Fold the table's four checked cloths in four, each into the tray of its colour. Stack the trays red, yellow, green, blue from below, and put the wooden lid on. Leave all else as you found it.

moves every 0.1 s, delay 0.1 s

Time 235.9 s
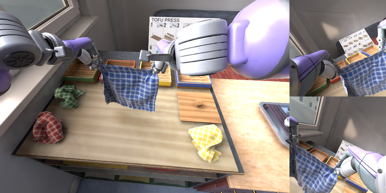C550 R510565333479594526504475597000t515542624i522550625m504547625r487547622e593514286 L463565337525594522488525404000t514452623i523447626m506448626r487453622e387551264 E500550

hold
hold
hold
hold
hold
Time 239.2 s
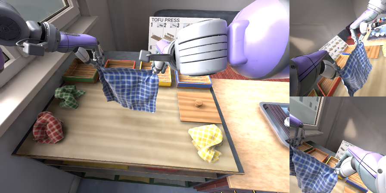C550 R510565333479594526504475597000t515542624i522550625m504547625r487547622e593514287 L463565337520598509435520426000t514451623i523448626m506447627r487453622e387547266 E500550

hold
L499500500
hold
hold
hold
hold
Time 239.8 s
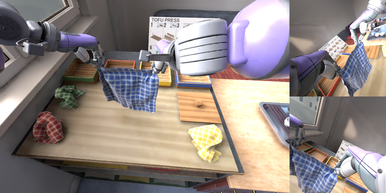C550 R510565333479594526504475597000t515542624i522550625m504547625r487547622e593514287 L464565337520598509435520427000t514451623i523448626m506447627r487453622e387547266 E500550

hold
hold
R501502496499499499500e499496499 L498502496500497500500
R500504492499498498500 L498504492499492499500
R500507489498498497500 L498508488498487499500
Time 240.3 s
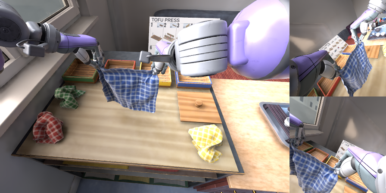C550 R509566331479595525503476597000t515542624i522550625m504547625r487547622e593514286 L463566336520598510437520425000t514451623i523448626m506447627r487453622e387547265 E500550

R500510489497497497500 L498510487498485499500
R500511492497497497500 L498511490498483499500
R500511494497497497500 L498511493498482499500
R500511497497497496500 L498511496498482499500
R500511499497497496500 L499511498498483499500
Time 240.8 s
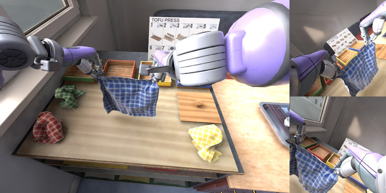C550 R509571327482597519497480598000t515542624i522550625m504547625r487547622e593514287 L463571331519598512462518409000t514451623i523448626m506448627r487453622e385548261 E500550

R501511502498497497500 L499511502499487499500
R501511506 L500511506499492499500
R502511514499499499500e497504502 L499511513499496500500
R501511521e497503503 L499511521
R502511525e496504504 L500511525
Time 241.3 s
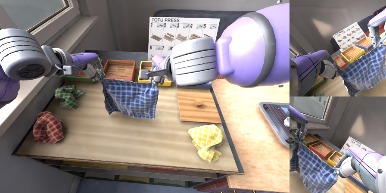C550 R509576331485598516493483598000t515542624i522550625m504547625r487547622e592516288 L463577334518598513477517404000t514451623i523448626m506448627r487453622e387552263 E500550

R502511525 L500511525
R502512524 L500512523
R502512522 L500512522
R502513521 L500513521
R502513521 L500513521
